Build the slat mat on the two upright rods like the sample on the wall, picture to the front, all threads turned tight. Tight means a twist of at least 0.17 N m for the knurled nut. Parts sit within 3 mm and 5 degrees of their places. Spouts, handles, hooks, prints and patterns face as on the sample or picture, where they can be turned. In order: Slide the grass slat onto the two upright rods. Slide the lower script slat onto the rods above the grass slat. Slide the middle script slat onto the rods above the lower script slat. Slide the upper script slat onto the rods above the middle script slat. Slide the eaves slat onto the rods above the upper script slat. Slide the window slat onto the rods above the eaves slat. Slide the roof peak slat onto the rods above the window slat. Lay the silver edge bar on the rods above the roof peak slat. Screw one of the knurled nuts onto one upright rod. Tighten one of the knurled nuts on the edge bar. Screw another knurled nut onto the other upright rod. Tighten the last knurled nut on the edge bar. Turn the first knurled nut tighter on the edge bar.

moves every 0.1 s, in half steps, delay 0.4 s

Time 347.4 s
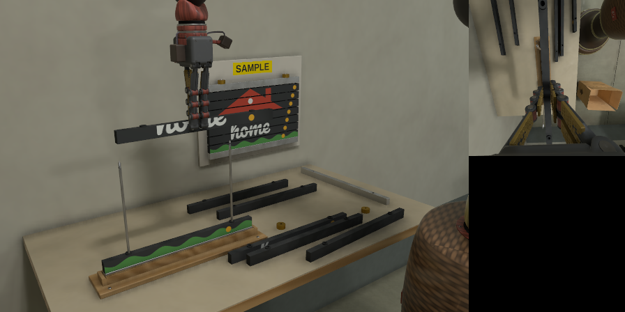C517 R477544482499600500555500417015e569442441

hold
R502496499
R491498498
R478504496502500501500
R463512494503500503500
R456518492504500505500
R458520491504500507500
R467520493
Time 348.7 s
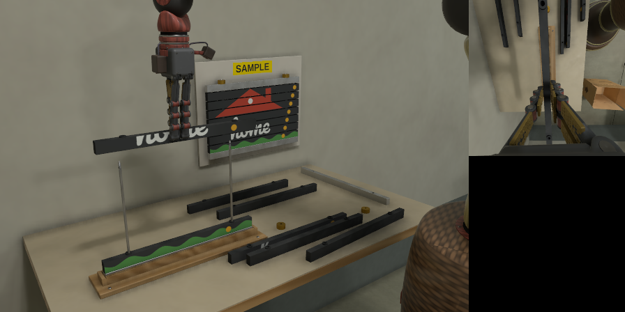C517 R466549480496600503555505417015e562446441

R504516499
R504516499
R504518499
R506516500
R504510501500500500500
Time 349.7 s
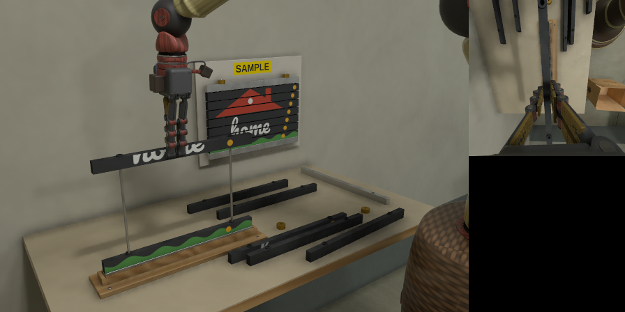C517 R464558480495600504555506417015e559449442

R504492499
R504486499
R504480499499500502500
R504480499
hold
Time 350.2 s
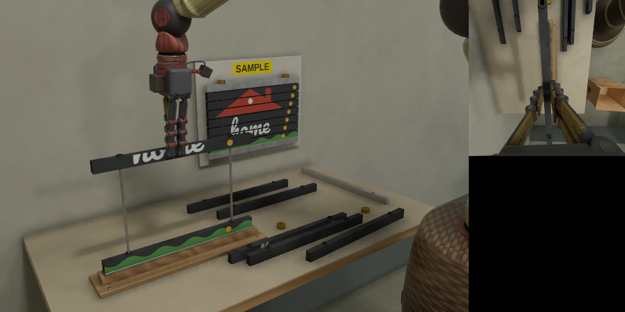C517 R464558480495600503555506417015e559449442

R504498499
R502506499
R502510499
R502508501
R504508501
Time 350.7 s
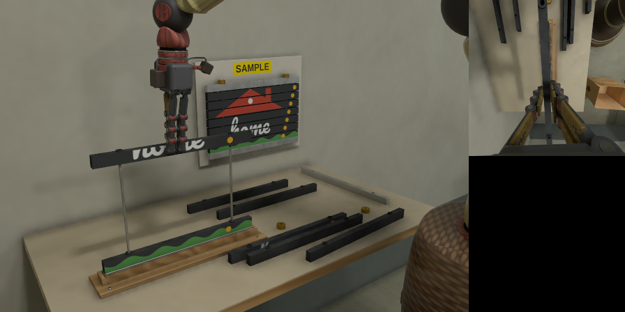C517 R464556480494600503555506417015e560448442

R504508501
hold
hold
hold
R501500502498500499500
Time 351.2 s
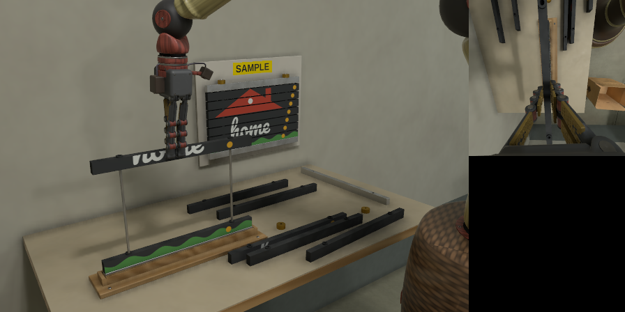C517 R464560480494600503555506417015e559449442

R495506505495500497500
R495514505
R499518504
R502518499
R504518499
R504518499
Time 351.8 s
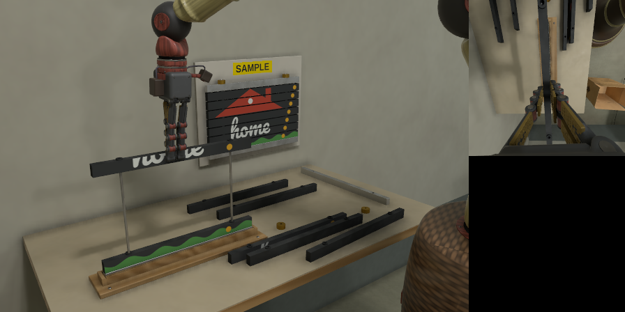C517 R463562480495600501555503417015e556452444

R502516499
R502508501
hold
hold
hold
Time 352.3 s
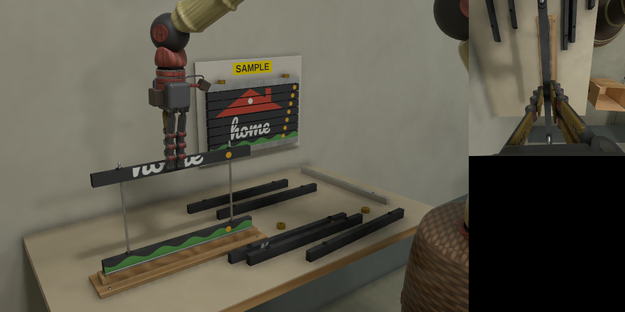C517 R463567480495600501555503417015e555453444

R504500499
R504508499499500498500
R504524499
R504536499497500497500
R504550499
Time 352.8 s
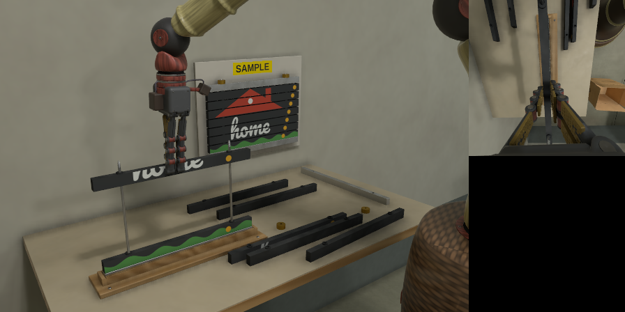C517 R463568480495600501555503417015e555453444

R504560501499500498500
R504570501
R504570499
R504570499
R504570501
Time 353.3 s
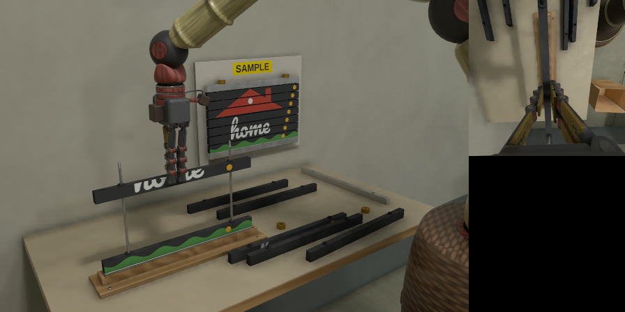C517 R463578480498600499555500417015e550459446

R504564501
R502556501
R502546499
R502536499
R502520501
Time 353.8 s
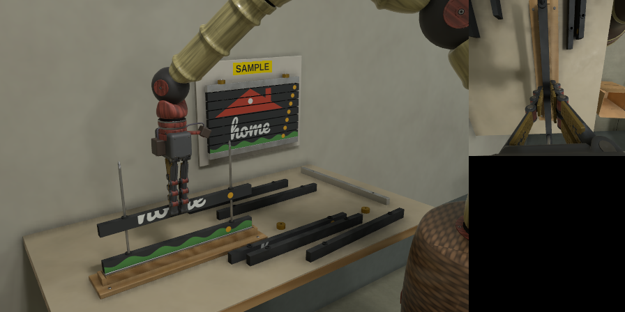C517 R463598480498600499555500417015e544467449

R504512501500500500518
hold
hold
hold
hold
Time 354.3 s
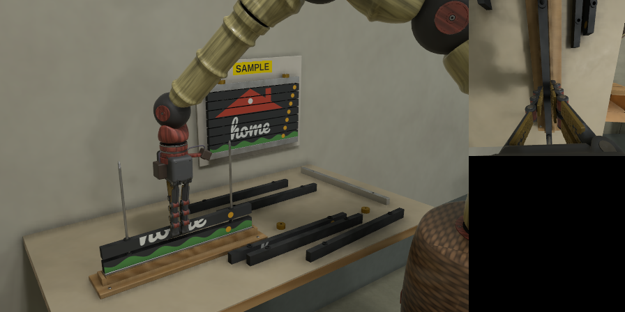C517 R463608480498600499555500417015e540472450

hold
hold
hold
hold
hold
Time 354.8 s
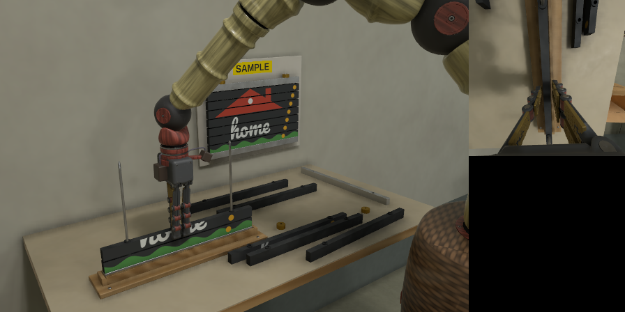C517 R463609480498600499555500417031e540472450

R502488499
R502476499
R502458501
R506448500
R522442498
R540442495500500500488
R569446493
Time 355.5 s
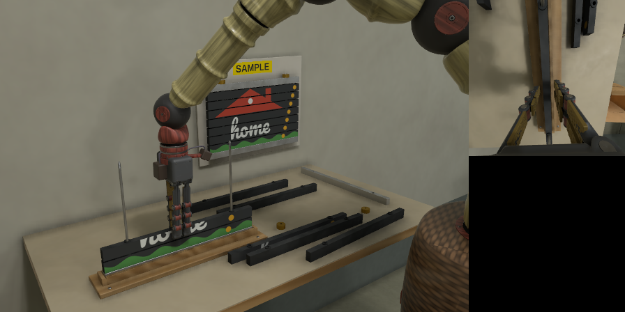C517 R463607480498600499555500417033e541471450

R591452493
R609468494499500498500
R613486497
R613508503
R611522510
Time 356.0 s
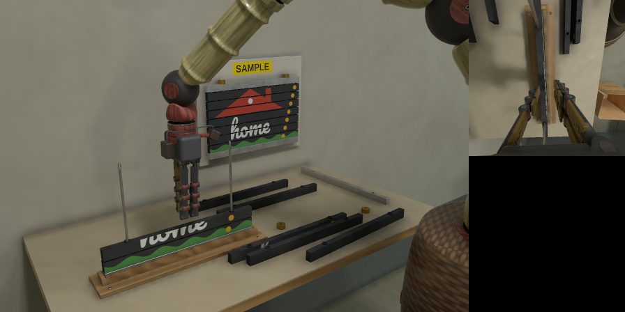C517 R473593479498600500555501417032e554457447

R607532524
R602534537501500498500
R596534554
R589530564
R585526572
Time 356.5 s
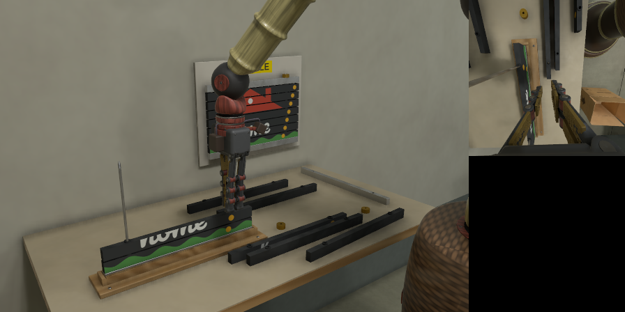C517 R499593479498600499555501417021e566449446

R585524573501500498500
R582520568
R577518559
R565512546
R554508535
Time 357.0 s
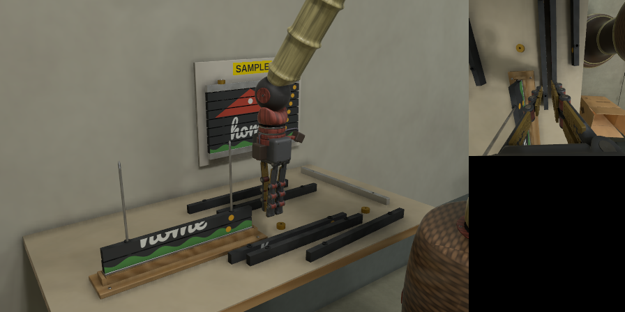C517 R524602494498600499555500417021e576449456

R537504521
R524502512501500498500
R512498505
hold
hold
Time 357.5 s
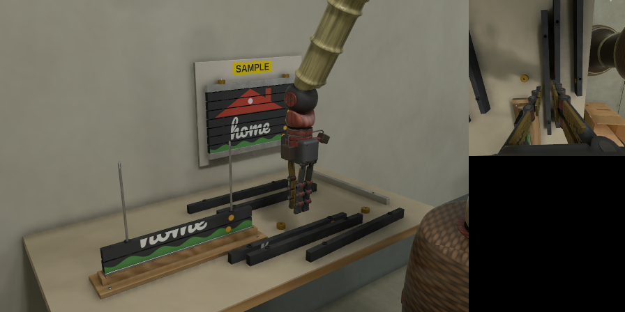C517 R541606507499600499555500417021e581450463

hold
hold
hold
R499498498
hold
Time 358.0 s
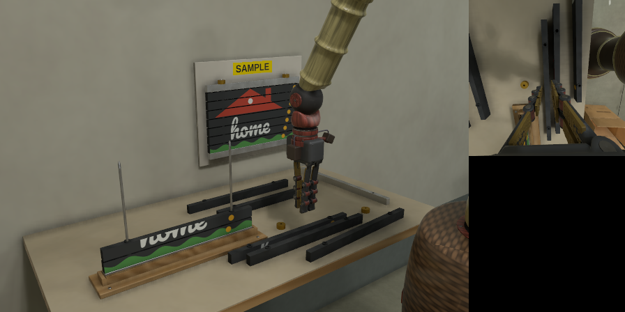C517 R543607508500600500555500417021e582450464

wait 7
R494500493
R487506489
R474514480
R466522474
R463530473
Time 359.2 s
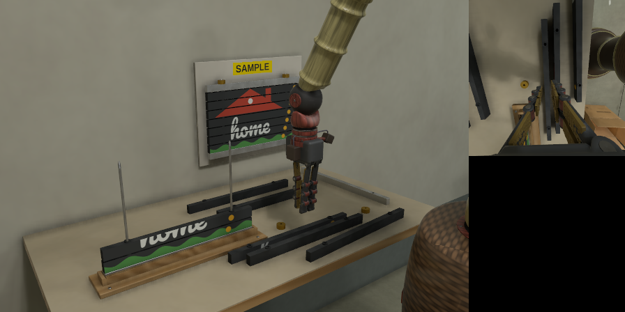C517 R543607508500600500555500417021e581451464

R469534478
R480536487
R492536494
R501534496
R502530499
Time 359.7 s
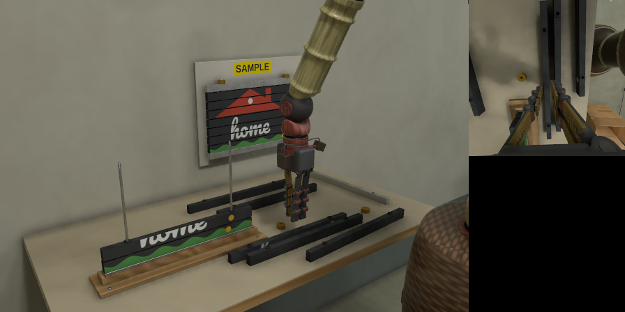C517 R535613503501600500555500417021e574455464

R502522499
R502516499
R502510499
R504506499
R504502499
